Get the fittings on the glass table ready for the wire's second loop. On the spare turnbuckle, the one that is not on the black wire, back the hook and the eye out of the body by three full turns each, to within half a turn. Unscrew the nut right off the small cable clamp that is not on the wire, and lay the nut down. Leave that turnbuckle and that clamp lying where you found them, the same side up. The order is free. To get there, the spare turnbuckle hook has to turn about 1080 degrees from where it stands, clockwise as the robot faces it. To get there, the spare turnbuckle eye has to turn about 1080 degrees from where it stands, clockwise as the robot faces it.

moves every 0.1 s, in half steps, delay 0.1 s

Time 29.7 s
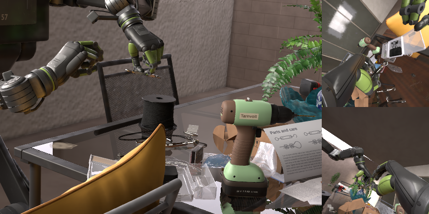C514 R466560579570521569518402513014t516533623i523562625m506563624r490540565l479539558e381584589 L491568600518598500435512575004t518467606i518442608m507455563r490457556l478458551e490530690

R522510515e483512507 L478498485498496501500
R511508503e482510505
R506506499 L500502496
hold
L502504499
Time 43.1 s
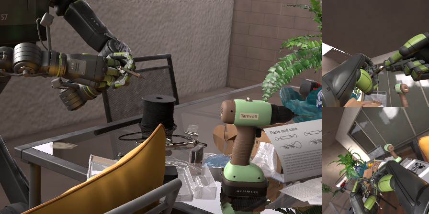C514 R475563588555517582581513443000t515547622i525550626m504545622r489543556l478542551e356561560 L487566595580501440478594472000t518464606i519447608m506455562r490457556l478459551e470571685

R504510495579508571500e500442470 L501500502508494493500
R503510496582512571500e505454479 L501500502506494494500
R502510499579516571500 L502500499504494495500
R501508502574518569500 L504502498
R501506502571518568500
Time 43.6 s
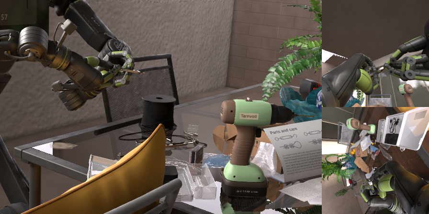C514 R475563588562493578540588475000t515547622i525550626m504545622r489543556l478542551e361551556 L487565596583500444484596476000t517464606i520447608m506455562r490457556l478459551e470571684

R500504504569516565500
R500504504561516558500
R501504502553514551500
R503502501538510536500e496482493
R504502500519504517500
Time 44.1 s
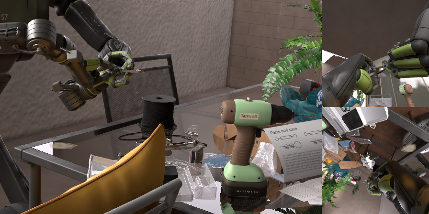C514 R474563588577491563492597524000t515546622i525550626m504545622r489543556l478542551e366547555 L487565596583500444484596476000t517464606i520447608m506455562r490457556l478459551e470571685

hold
hold
hold
Rt502508496i497494497m501499499r500499502l501499501 Lt504489495
Rt501494501i499505500m501510502r501496504l501499504
Rt500483502i499510500m502520503r500498508l500499505
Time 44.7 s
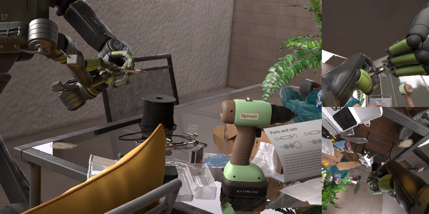C514 R474563588578491563490596526000t515546622i525551626m505545623r490542557l478541552e366547555 L487565596583500444484596476000t517464606i520447608m506455562r490457556l478459551e470571685

Rt499481502i501513500r500499505l500499504
Rt500482502i501515500m501514502r500500503
Rt500492500i500508500m500505500r500500502l500500502
Rt500499500i499503500r500500502l500500502 L502504499
Ri499499500r500500502
